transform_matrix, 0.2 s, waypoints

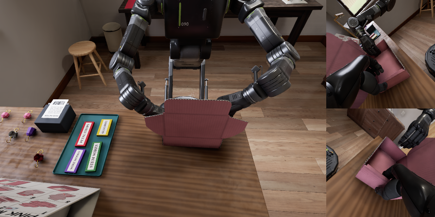R 531 -119 811, 1 4 -100, -1 100 4, 5, tips 16 35 125, 21 54 125, 3 55 125, -13 55 122, -27 54 109. L 529 104 890, 0 -7 -100, 2 100 -7, 29, tips 15 -24 124, 21 -68 126, 4 -68 125, -12 -70 122, -28 -72 109. Base. Camera 1008 -70 1454, -67 -8 -74, -7 100 -4
right matrix: -1.000 -0.011 0.006 0.531 -0.011 0.999 0.039 -0.119 -0.006 0.039 -0.999 0.811; gripper: 0.005; thumb: 0.016 0.035 0.125; index: 0.021 0.054 0.125; middle: 0.003 0.055 0.125; ring: -0.013 0.055 0.122; little: -0.027 0.054 0.109
left matrix: -1.000 0.017 -0.001 0.529 0.017 0.997 -0.071 0.104 0.000 -0.071 -0.997 0.890; gripper: 0.029; thumb: 0.015 -0.024 0.124; index: 0.021 -0.068 0.126; middle: 0.004 -0.068 0.125; ring: -0.012 -0.070 0.122; little: -0.028 -0.072 0.109
base: 0.000 0.000 0.000

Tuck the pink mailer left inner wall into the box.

right matrix: -1.000 -0.009 0.001 0.530 -0.009 0.999 0.039 -0.118 -0.002 0.039 -0.999 0.805; gripper: 0.000; thumb: 0.018 0.056 0.117; index: 0.020 0.045 0.122; middle: 0.004 0.054 0.125; ring: -0.012 0.052 0.121; little: -0.027 0.053 0.109
left matrix: -1.000 0.018 -0.002 0.529 0.018 0.997 -0.072 0.118 0.001 -0.072 -0.997 0.884; index: 0.021 -0.068 0.125
